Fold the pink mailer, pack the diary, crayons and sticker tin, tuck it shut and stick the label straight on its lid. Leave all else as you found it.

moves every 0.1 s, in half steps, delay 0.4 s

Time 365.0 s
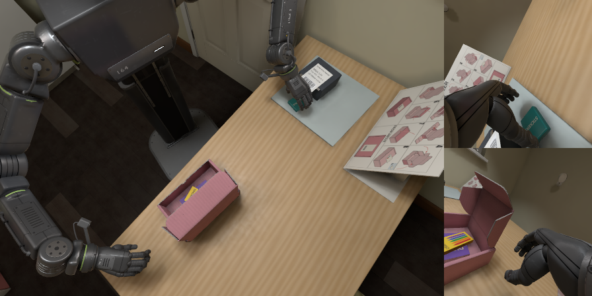C569 R430679242534593516590472468036t513515605i517564605m503563605r490564602l477566592e343640295 L557704375522597513447501585076t513506604i518417605m503417605r490416602l476417588e536615448

L498498501
hold
L498498501
hold
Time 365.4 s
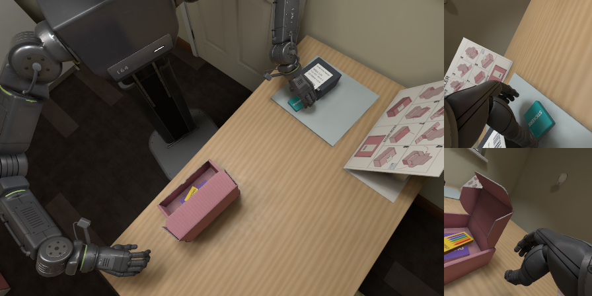C569 R430679242534593516590472468036t513515605i517564605m503563605r490564602l477566592e343640295 L559704376521597514444500583076t513506604i518417605m503417605r490416602l476417588e536614448

hold
L499526506500498500500
L500552510500494500500
L500564510
L499554506
L498532504
hold
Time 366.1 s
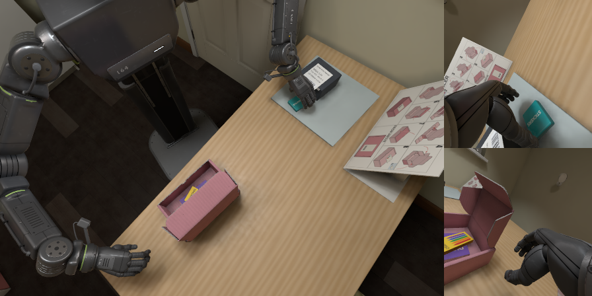C569 R430679242534593516590472468036t513515605i517564605m503563605r490564602l477566592e343640295 L559707376521597515444500583076t513506604i518417605m503417605r490416602l476417588e536615448

L498502501
Lt500496500i500502500m500504500r500503500l500502501
Lt500494500i500505500m500506500r500506500l501504502
hold
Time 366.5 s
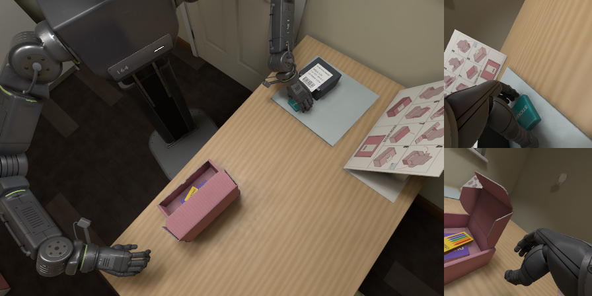C569 R430679242534593516590472468036t513515605i517564605m503563605r490564602l477566592e343640295 L559715377521597515442500582076t513506604i518417605m503417605r490416602l476417588e533625448

Lt499495500i500504500m500505501r500506500l500504502
Lt499495500i500504500m500506500r500506500l500504502
Lt500494500i500504500m500505500r500506500l500504502
Lt500495500i500504500m500505500r500505500l500504501
Lt500495500i500504500m500505500r500505500l500505501
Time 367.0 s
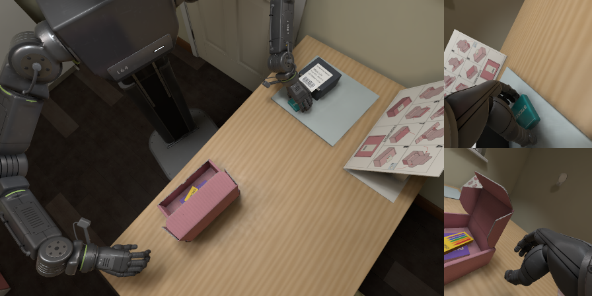C569 R430679242534593516590472468036t513515605i517564605m503563605r490564602l477566592e343640295 L559715377521597515442500582066t513500604i518421606m503422605r490421602l477420590e533625448

Lt499500500i500504500m500501500r500505500l500504500
Li500504500r500505500l499501499
Li500505500m500499500r500505500l499499499
Lt501496500i500501500m500501500r500502500l499500498
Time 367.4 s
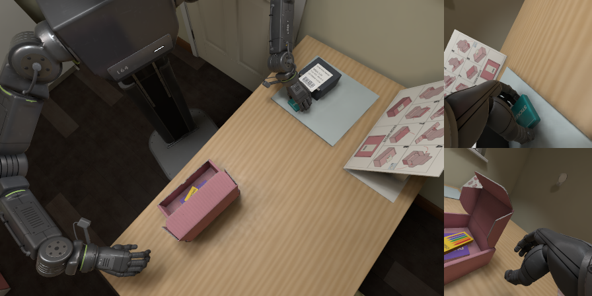C569 R430679242534593516590472468036t513515605i517564605m503563605r490564602l477566592e343640295 L559715377521597515442500582056t513495604i518425605m503427605r490427602l477424591e533625448

Lt501486500i500504500m500503500
Lt502478498i499508499m500506499r500499500
Lt501477497i499510499m500506499
Lt501478497i499512499m500507499r500502500l500501500
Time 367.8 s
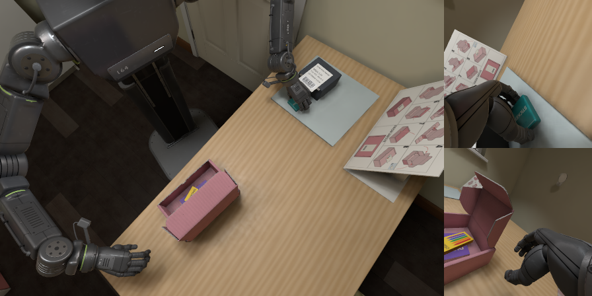C569 R430679242534593516590472468036t513515605i517564605m503563605r490564602l477566592e343640295 L559715377521597515442500582054t512496604i518429605m503428605r490432602l478432593e533625448

Li500513499m500508499r500504500
Lt500479497i500514499
hold
hold
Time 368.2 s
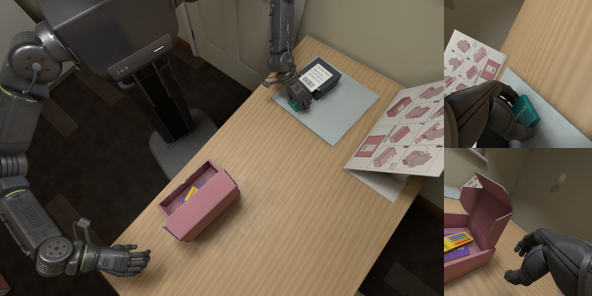C569 R430679242534593516590472468036t513515605i517564605m503563605r490564602l477566592e343640295 L559715377521597515442500582051t513492605i517429605m503428605r490432602l477432591e533625448

L498470501
L497438499
L497412488497504499500
L491406472496508498500
L485410445492516498500
L478416421490524500500
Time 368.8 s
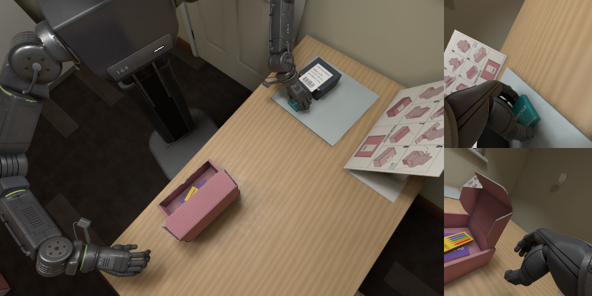C569 R430679242534593516590472468036t513515605i517564605m503563605r490564602l477566592e343640295 L559714377521597515442500582051t513492605i518429605m503429605r489433602l477433592e533624448

L466426407487530499500
L454436403486532497500t499478497i500513499
L434454410484532498500
L415472417484530498500e495568479
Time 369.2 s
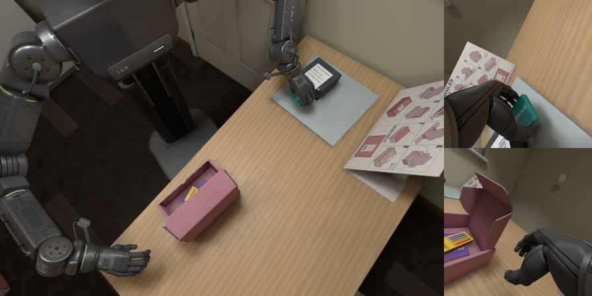C569 R430679242534593516590472468036t513515605i517564605m503563605r490564602l477566592e343640295 L559701374522597513445502583051t513492605i518429605m503429605r489433602l477433592e536612448

L401488425486530497500
L394494429486530497500
L390498430486530497500
L391498432484530498500
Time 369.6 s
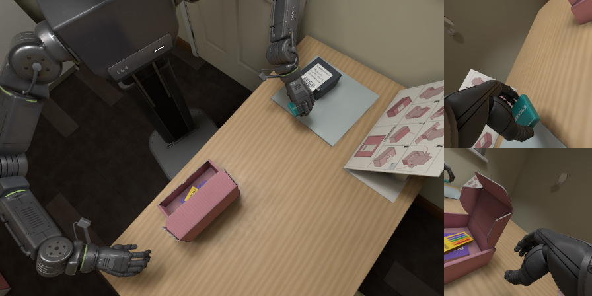C569 R430679242534593516590472468036t513515605i517564605m503563605r490564602l477566592e343640295 L551687355525597500463510592051t513492605i518429605m503429605r489433602l477433592e536618446

L391498432486530497500
L390500434487530499500
L385502445487530499500
L380506458484530498500
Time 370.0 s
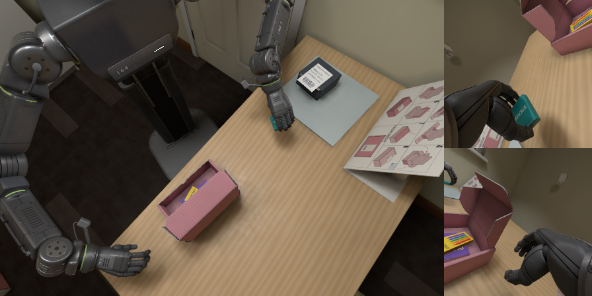C569 R430679242534593516590472468036t513515605i517564605m503563605r490564602l477566592e343640295 L532686341525596487480518596051t512492605i518429605m503429605r489433602l477433592e534632441

L376510480484530498500
L375514498484532498500
L375518500489532498500e462542487
L380520487492532498500
